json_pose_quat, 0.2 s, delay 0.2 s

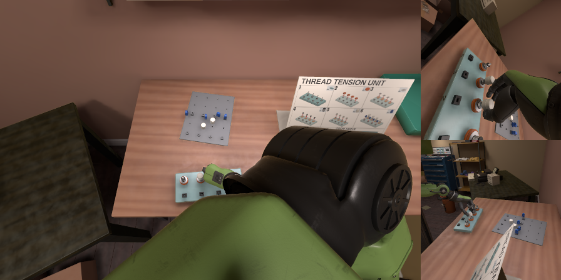R 256 -207 80, 24 -39 -89, 85 52 0, 28, tips 15 26 124, 24 68 125, 6 68 125, -10 40 66. Base. Head -40 62. Camera 99 -41 785, 36 -30 -88, -64 -77 0
{"arm": {"position": [0.256, -0.207, 0.080], "rotation": [0.207, 0.475, 0.847, -0.116], "gripper": 0.028, "thumb": [0.015, 0.026, 0.124], "index": [0.024, 0.068, 0.125], "middle": [0.006, 0.068, 0.125], "ring": [-0.010, 0.040, 0.066]}, "base": [0.000, 0.000, 0.000], "head": [-0.698, 1.082]}

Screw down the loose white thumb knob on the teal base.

{"arm": {"position": [0.255, -0.206, 0.079], "rotation": [0.279, 0.408, 0.859, -0.133], "gripper": 0.027, "thumb": [0.015, 0.025, 0.124], "index": [0.024, 0.069, 0.126], "middle": [0.006, 0.067, 0.125]}, "head": [-0.697, 1.082]}
